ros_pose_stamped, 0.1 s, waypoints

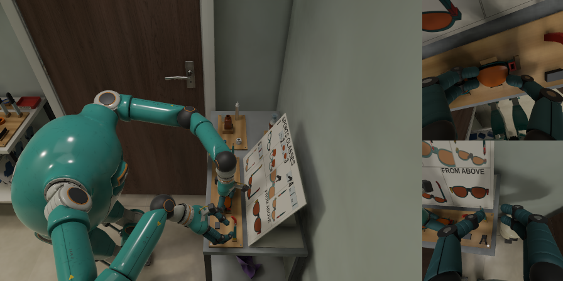R 551 -246 142, 76 9 -64, 11 -99 -1, 27, tips 0 -23 145, 12 22 146, -12 22 147. L 556 -58 16, 1 0 -100, -37 -93 0, 42, tips 0 30 130, 12 -28 131, -12 -29 131. Camera 529 -755 1010, -2 72 -69, 100 1 -2
right_pose: {position: {x: 0.5510, y: -0.2460, z: 0.1418}, orientation: {x: -0.905, y: -0.047, z: -0.422, w: 0.027}}
right_gripper: {position: 0.0274}
right_thumb: {thumb_x: 0.0000, thumb_y: -0.0227, thumb_z: 0.1452}
right_index: {index_x: 0.0115, index_y: 0.0219, index_z: 0.1464}
right_middle: {middle_x: -0.0115, middle_y: 0.0217, middle_z: 0.1467}
left_pose: {position: {x: 0.5557, y: -0.0583, z: 0.0163}, orientation: {x: -0.982, y: 0.189, z: -0.004, w: 0.001}}
left_gripper: {position: 0.0416}
left_thumb: {thumb_x: 0.0000, thumb_y: 0.0301, thumb_z: 0.1298}
left_index: {index_x: 0.0115, index_y: -0.0284, index_z: 0.1306}
left_middle: {middle_x: -0.0115, middle_y: -0.0289, middle_z: 0.1308}

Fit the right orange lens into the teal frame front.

right_pose: {position: {x: 0.5513, y: -0.2458, z: 0.1417}, orientation: {x: -0.905, y: -0.047, z: -0.421, w: 0.027}}
right_thumb: {thumb_x: 0.0000, thumb_y: -0.0234, thumb_z: 0.1452}
right_index: {index_x: 0.0115, index_y: 0.0219, index_z: 0.1468}
right_middle: {middle_x: -0.0115, middle_y: 0.0223, middle_z: 0.1466}
left_pose: {position: {x: 0.5558, y: -0.0582, z: 0.0157}, orientation: {x: -0.982, y: 0.187, z: -0.004, w: 0.000}}
left_gripper: {position: 0.0385}
left_thumb: {thumb_x: 0.0000, thumb_y: 0.0286, thumb_z: 0.1298}
left_index: {index_x: 0.0115, index_y: -0.0279, index_z: 0.1311}
left_middle: {middle_x: -0.0115, middle_y: -0.0279, middle_z: 0.1313}
